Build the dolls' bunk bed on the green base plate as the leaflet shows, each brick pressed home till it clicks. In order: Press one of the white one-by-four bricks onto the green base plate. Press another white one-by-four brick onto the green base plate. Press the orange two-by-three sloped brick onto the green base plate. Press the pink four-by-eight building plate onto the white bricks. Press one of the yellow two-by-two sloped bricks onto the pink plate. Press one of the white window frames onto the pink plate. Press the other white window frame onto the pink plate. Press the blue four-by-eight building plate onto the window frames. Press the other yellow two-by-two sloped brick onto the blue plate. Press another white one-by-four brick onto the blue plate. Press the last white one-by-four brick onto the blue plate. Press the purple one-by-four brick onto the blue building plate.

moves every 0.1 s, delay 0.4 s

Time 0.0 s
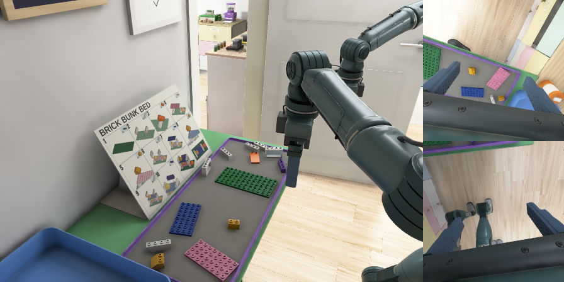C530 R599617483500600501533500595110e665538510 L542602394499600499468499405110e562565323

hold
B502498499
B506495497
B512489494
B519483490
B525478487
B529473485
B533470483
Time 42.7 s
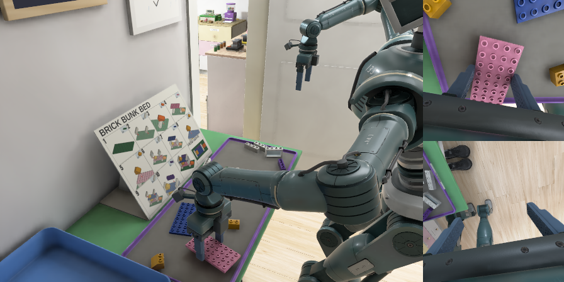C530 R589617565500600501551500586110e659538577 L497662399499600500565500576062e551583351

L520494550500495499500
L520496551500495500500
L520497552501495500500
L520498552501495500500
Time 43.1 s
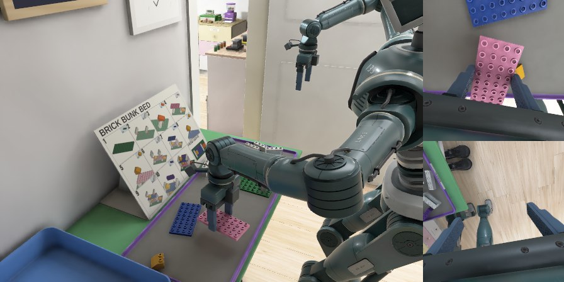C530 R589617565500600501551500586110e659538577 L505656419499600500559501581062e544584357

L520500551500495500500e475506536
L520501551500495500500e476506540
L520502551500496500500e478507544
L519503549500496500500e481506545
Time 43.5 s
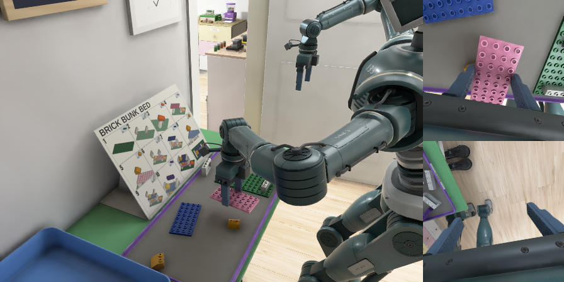C530 R589617565500600501551500586110e659538577 L514655441499600500553500585062e533587369

L517505543501497500500
L514506536501498500500
L510509524
L505511514
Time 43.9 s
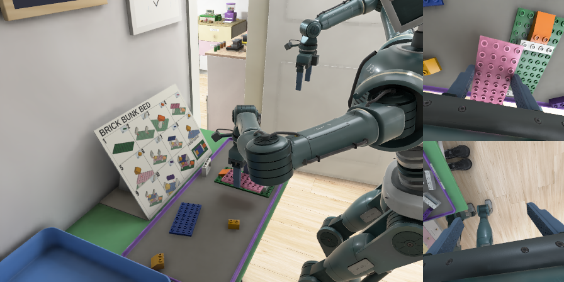C530 R589617565500600501551499586110e659538577 L523656463499600499548501588062e524590388

L502508506
hold
hold
hold
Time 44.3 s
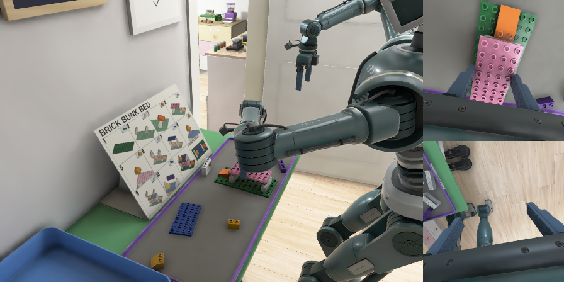C530 R589617565500600501551500586110e659538577 L527659474499600500546501589062e521593400

hold
L501502498
L501504497
L500504498
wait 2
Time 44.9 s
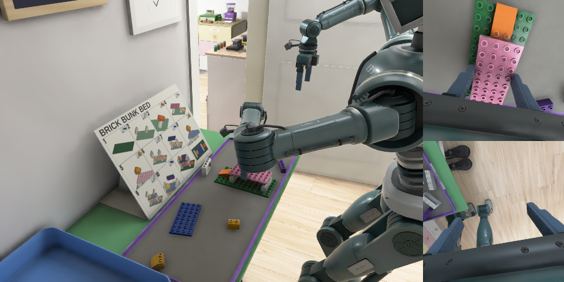C530 R589617565500600501551500586110e659538577 L528660474499600500546500589062e521594400

hold
L500501499
L500503499
hold
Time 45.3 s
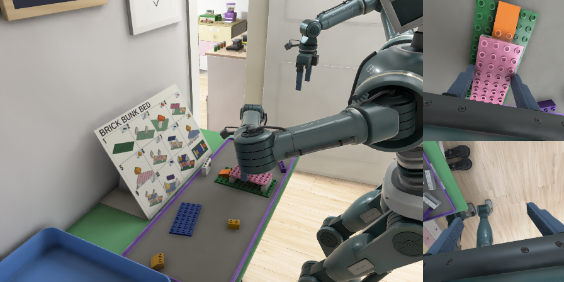C530 R589617565500600501551500586110e659538577 L528661474499600500546500589062e521594399

hold
hold
hold
L501503500
L501506500
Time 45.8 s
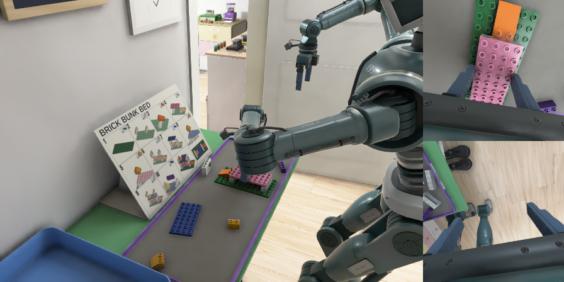C530 R589617565500600501551500586110e659538577 L528662473499600500546500589062e522595399

L500509500
L500512500
L500515500
L500516500
L501515499
L501515499
hold
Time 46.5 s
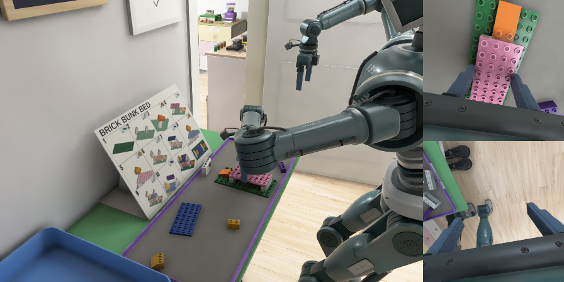C530 R589617565500600501551500586110e659538577 L528663473499600500546500589062e522595399

hold
L501508499
L501501499499500499510
L501500500499500499509
hold
L500499500
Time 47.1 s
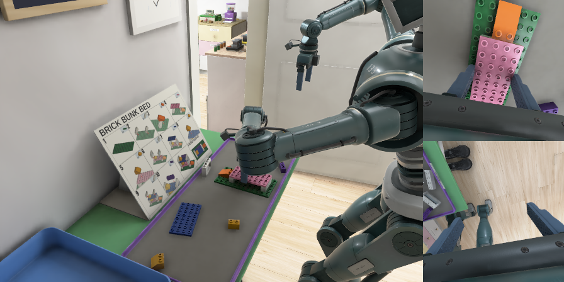C530 R589617565500600501551500586110e659538577 L528663474498600501546500589062e522595399

hold
hold
hold
L500492500
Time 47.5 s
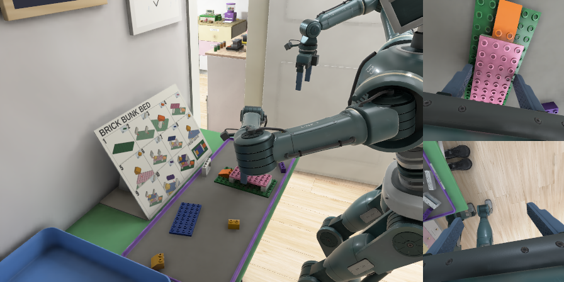C530 R589617565500600501551500586110e659538577 L528663473499600500546501589071e522595400

L499485498500501500470
L496484488500505500500
L493488478500511500500
L493492474500515499500
L494495476500518499500
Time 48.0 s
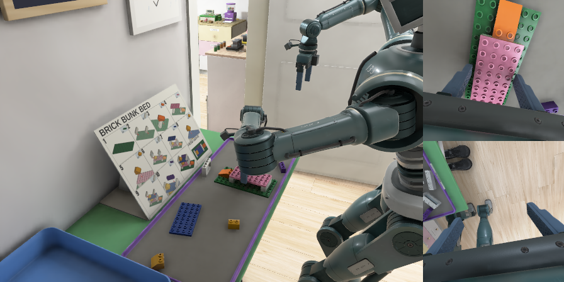C530 R589617565500600501551500586110e659538577 L528661473499600500546501589071e521594399

L493497477500519500500
L493498477500519500500
L493499476500519500500
L493500476500519500500
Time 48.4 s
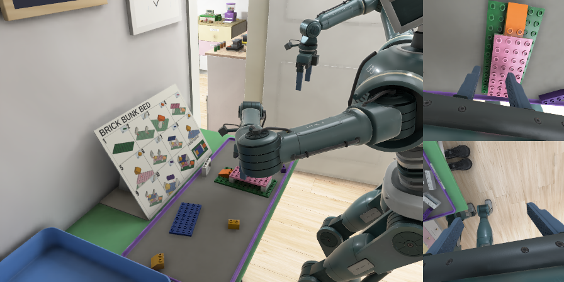C530 R589617565500600501551500586110e659538577 L525656464500600500561500580041e524591389

L494500477500518500500
L493501477500519500500
L493501476500519500500
L494501476500519500500
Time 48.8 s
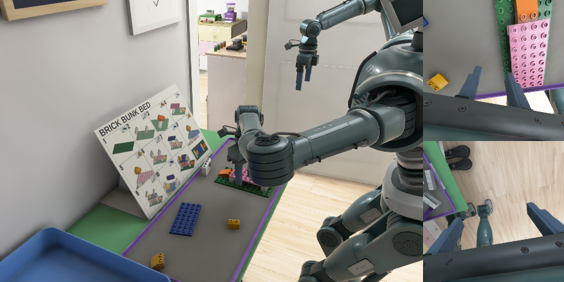C530 R589617565500600501551500586110e659538577 L522655454499600500581500559041e528589379

L494502477500519500500
L493502477500519500500
L493503477500519500500
L493504476500518500500
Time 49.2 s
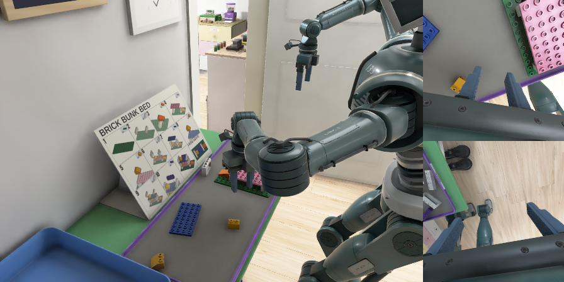C530 R589617565500600501551500586110e659538577 L519655444500600500594500535041e533587370

L493506474500517500500
L493507474499514500500
L494509478499509500500
L495510485
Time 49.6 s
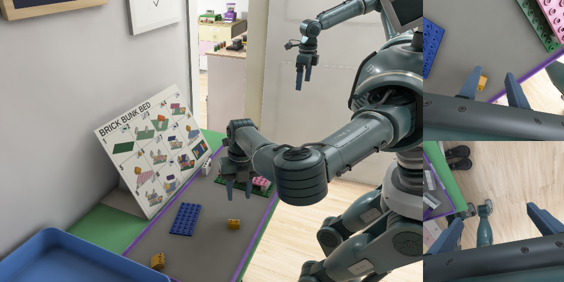C530 R589617565500600501551500586110e659538577 L516656435500600501600500507041e538586363

L498507492
hold
hold
hold
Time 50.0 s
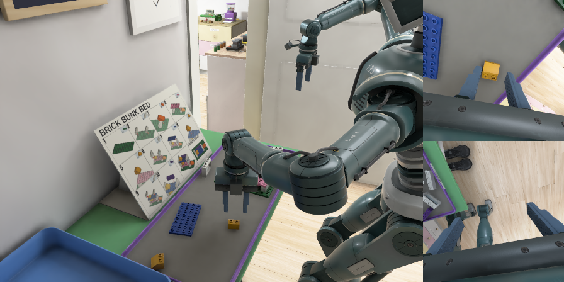C530 R589617565500600501551500586110e659538577 L513660425500600500599500490041e543585358

L499507500
L498513499
L499517499500499500500
L500515499e497501503
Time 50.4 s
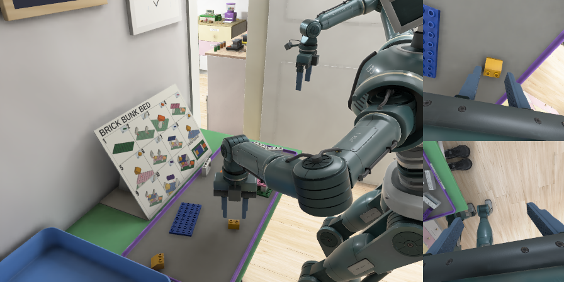C530 R589617565500600501551500586110e659538577 L513661423500600500599500490041e543586357

L501510500e498498501
hold
hold
L500499500500500500479
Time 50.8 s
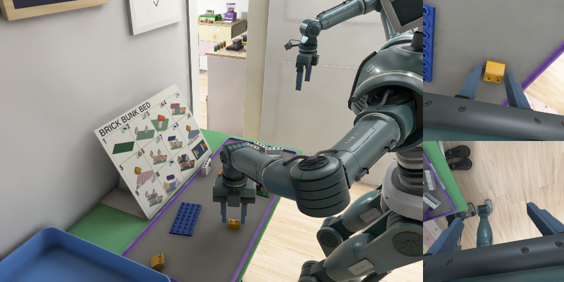C530 R589617565500600501551500586110e659538577 L513667423500600500600500491041e542587359

hold
hold
hold
hold
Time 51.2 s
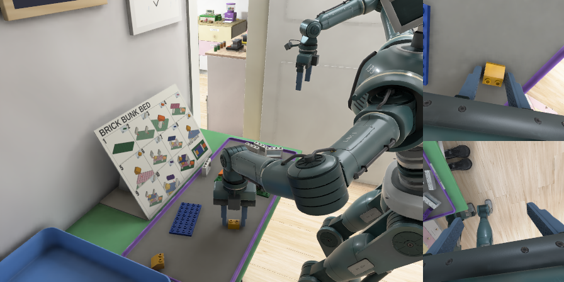C530 R589617565500600501551500586110e659538577 L513668423500600500600500491036e542586359

hold
L500493501
L501485503500498500500
L505481509500493500500
L509481516500487500500
L510484520500484500500
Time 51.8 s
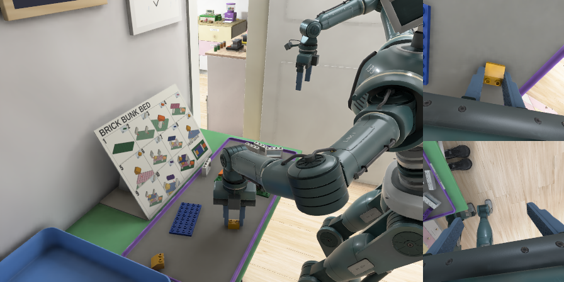C530 R589617565500600501551500586110e659538577 L513668423500600500600500491030e542586359

L510487521500482500500
L511490522500482500500
L511492522500481500500
L512494522500481500500
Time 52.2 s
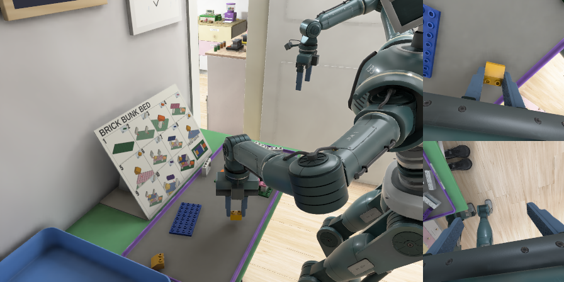C530 R589617565500600501551500586110e659538577 L515660428500600500600500504030e540585360

L511495522501481500500
L511495522500482500500
L512496523500482500500
L512497523500481500500e487501520
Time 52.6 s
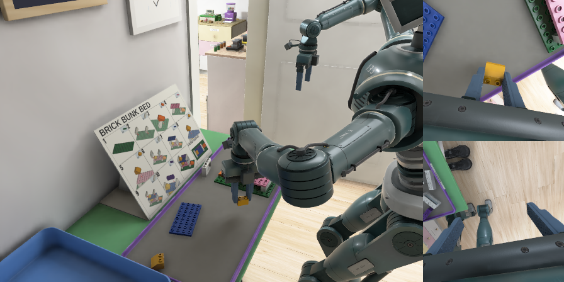C530 R589617565500600501551500586110e659538577 L520656437499600500595500531030e536586366

L512498522500481500500e488501519
L511498522500481500500e488501522
L512498523500481500500
L511499523500482500500
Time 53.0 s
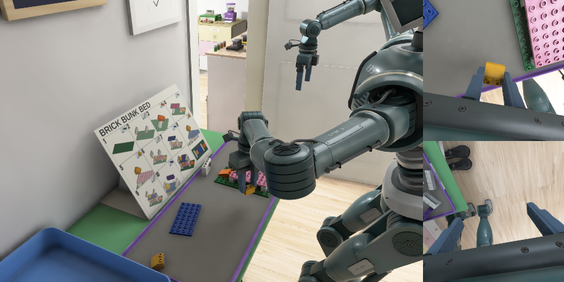C530 R589617565500600501551500586110e659538577 L525654447499600500583501556030e530587373

L512500523500482500500
L513503525500484500500
L514505527501488500500
L511509521501494500500
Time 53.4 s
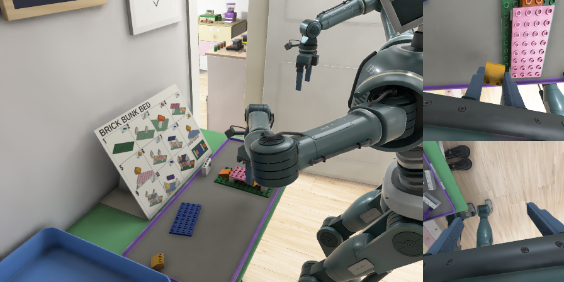C530 R589617565500600501551500586110e659538577 L530653456499600500564501577030e526588383

L507511512500498500500
L502508504
hold
hold
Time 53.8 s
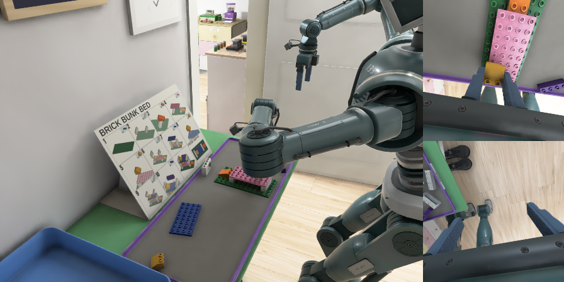C530 R589617565500600501551500586110e659538577 L536654467499600500547501588030e522592394

hold
L501503500
L501505500
L500504500
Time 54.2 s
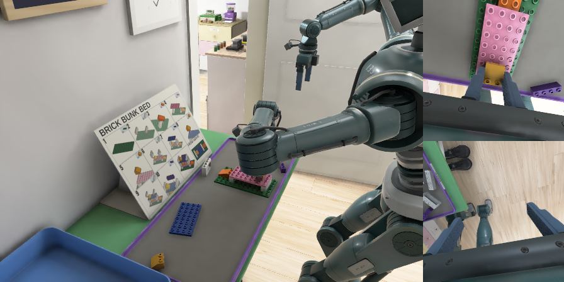C530 R589617565500600501551500586110e659538577 L537657469498600500547501588030e522593396

hold
hold
hold
hold
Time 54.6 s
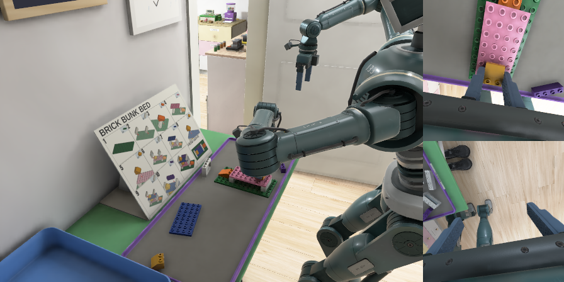C530 R589617565500600501551500586110e659538577 L537658469499600500547501588030e522593396

hold
hold
L499502501
L499503501
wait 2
L500505499
L500508499
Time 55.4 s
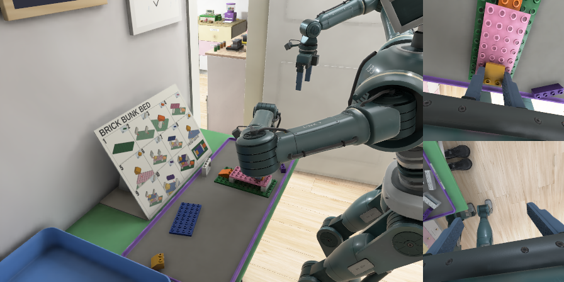C530 R589617565500600501551500586110e659538577 L537659469499600500547501588030e522594396

L500511499
L500514499
hold
L500512499
hold
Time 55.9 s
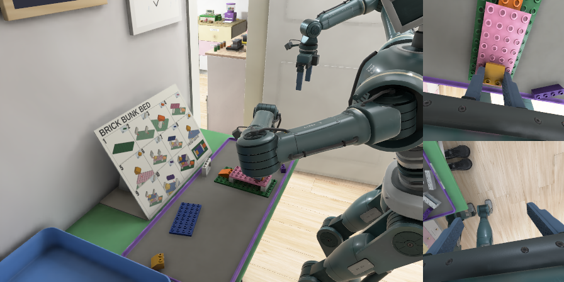C530 R589617565500600501551500586110e659538577 L537660469498600500547501588030e522594396

hold
L500506499
L500501499500500500510
L500500499
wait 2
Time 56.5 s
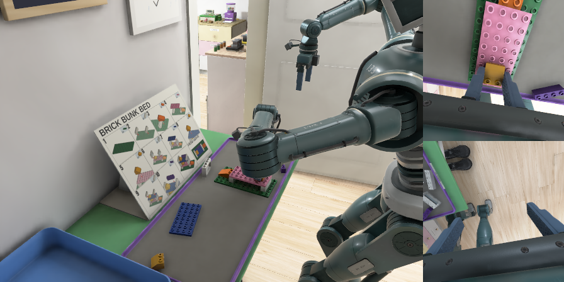C530 R589617565500600501551500586110e659538577 L537660469499600500547500588030e522594396

hold
hold
L500493500
L501485502
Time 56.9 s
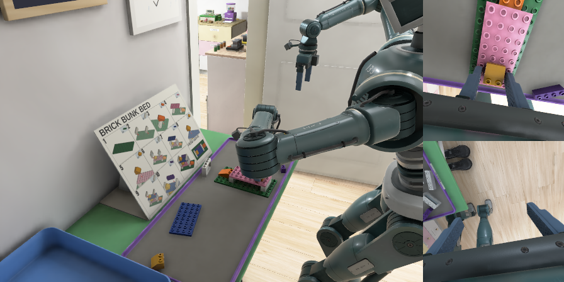C530 R589617565500600501551500586110e659538577 L537660469499600500547500588040e522594396

L503481509500503500500
L507483517500507500533
L508488521500512500500
L509494522500516499500e495494524
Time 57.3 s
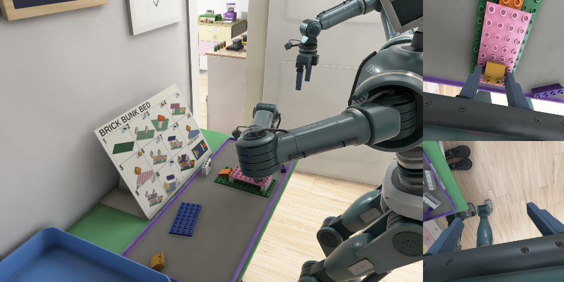C530 R589617565500600501551500586110e659538577 L537657469499600500547500588040e522593396

L509497522500518500500e496495525
L509498522500518500500
L509498522500517500500
L509499522500517500500
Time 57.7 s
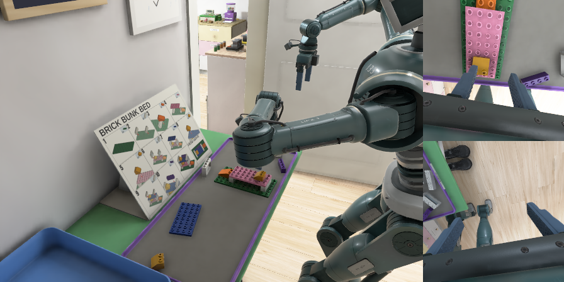C530 R589617565500600501551500586110e659538577 L540651477499600500561500579063e520591405

L508500522500518500500
L508500522500518500500
L509501522501518499500
L509501522501518499500
